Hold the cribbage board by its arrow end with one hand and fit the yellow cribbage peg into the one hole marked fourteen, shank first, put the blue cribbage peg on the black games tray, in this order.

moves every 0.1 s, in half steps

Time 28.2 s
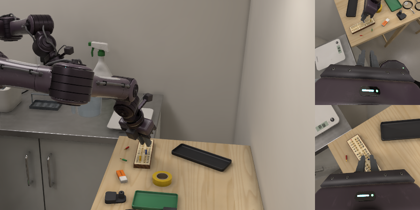C523 R495676574529585544584500446014e452586479 L437644593557579478447515416014e355602667

R499498496504504499500
hold
hold
hold
hold
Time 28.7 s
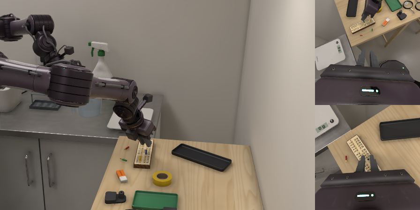C523 R496676574530584545583500445014e452587478 L437644593557579478447515416014e355602667

hold
hold
R499498503
R499498504
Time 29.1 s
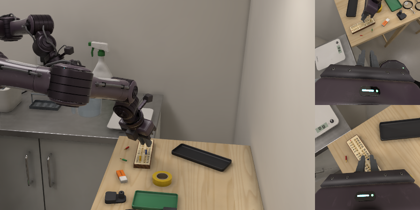C523 R496676574530584545583500445014e452587478 L437644593557579478447515416014e355602667

hold
hold
R499506503
R499514503
